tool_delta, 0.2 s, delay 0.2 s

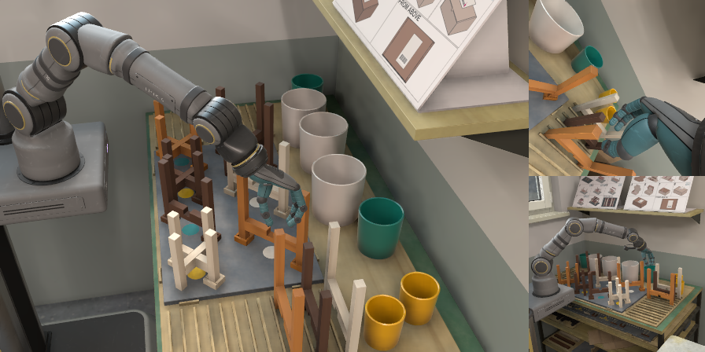R 25 688 801, 0 95 -30, 100 3 9, 24, tips 12 21 104, 20 57 105, 6 58 105. Base. Camera 929, 0 59 81, 100 1 0

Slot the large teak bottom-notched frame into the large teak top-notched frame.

R443506525493494491501t500500500i500500500m499500500 B500500500
